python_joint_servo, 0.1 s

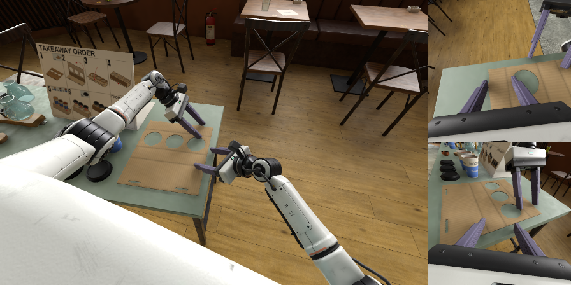R joints 28 0 -51 73 -126 44 -39, 467 200 18, 22 80 -56, 96 -27 -2, 80. L joints 46 29 -24 44 -108 82 -85, 592 284 17, 14 -56 -82, -97 -25 0, 66. Torso joints 375. Base. Head 23 52. Camera 137 28 578, 57 24 -78, 39 -92 0
right.servo_j([0.484, -0.005, -0.883, 1.281, -2.207, 0.768, -0.687])
right.gripper.move(0.080)
left.servo_j([0.808, 0.509, -0.416, 0.770, -1.882, 1.435, -1.492])
left.gripper.move(0.066)
torso.move(0.375)
base.move(0.000, 0.000, 0.000)
head.move(0.398, 0.902)

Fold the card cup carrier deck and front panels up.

right.servo_j([0.485, -0.007, -0.888, 1.269, -2.220, 0.769, -0.686])
left.servo_j([0.813, 0.502, -0.420, 0.750, -1.888, 1.426, -1.503])
left.gripper.move(0.057)
head.move(0.396, 0.901)
